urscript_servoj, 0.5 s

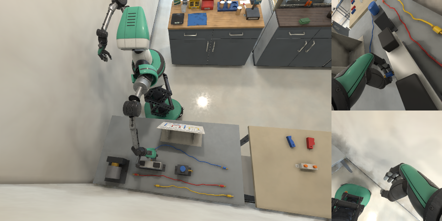R joints -7 136 49 133 125 -69 79, 292 -100 413, -25 14 -96, 95 -15 -27, 29, tips 15 25 124, 21 69 126, 4 69 125, -12 70 122, -28 72 109. L joints 138 59 137 78 -42 46 -51, 131 709 58, 13 -5 -99, 96 -26 14, 11, tips 15 -32 124, 24 -58 126, 7 -59 125, -10 -43 56, -22 -42 51. Torso joints 366. Base. Camera -81 954 1355, 1 -43 -90, -97 22 -11
servoj([-0.1186, 2.3801, 0.8472, 2.3192, 2.1849, -1.2015, 1.3715]) # right
rq_move(177) # right
set_thumb([0.015, 0.025, 0.124]) # right
set_index([0.021, 0.069, 0.126]) # right
set_middle([0.004, 0.069, 0.125]) # right
set_ring([-0.012, 0.070, 0.122]) # right
set_little([-0.028, 0.072, 0.109]) # right
servoj([2.4168, 1.0383, 2.3966, 1.3574, -0.7248, 0.8110, -0.8898]) # left
rq_move(226) # left
set_thumb([0.015, -0.032, 0.124]) # left
set_index([0.024, -0.058, 0.126]) # left
set_middle([0.007, -0.059, 0.125]) # left
set_ring([-0.010, -0.043, 0.056]) # left
set_little([-0.022, -0.042, 0.051]) # left
set_torso([0.366])
set_base([0.000, 0.000, 0.0000])

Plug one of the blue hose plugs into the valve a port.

rq_move(178) # right
set_ring([-0.012, 0.071, 0.122]) # right
servoj([2.3961, 1.0590, 2.4252, 1.3068, -0.7254, 0.8354, -0.9047]) # left
rq_move(255) # left
set_thumb([0.019, -0.043, 0.122]) # left
set_index([0.023, -0.052, 0.124]) # left
set_middle([0.006, -0.055, 0.123]) # left
set_ring([-0.010, -0.043, 0.055]) # left
set_little([-0.021, -0.041, 0.051]) # left
